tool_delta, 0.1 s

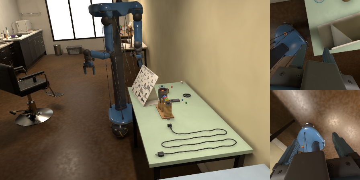R -521 697 2108, 0 100 0, -96 0 28, 94. L 34 643 2127, 14 99 -5, -19 -2 -98, 48. Base. Camera 886, -2 40 92, 100 5 0

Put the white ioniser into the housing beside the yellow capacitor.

R500499500 L501500500 B502502500
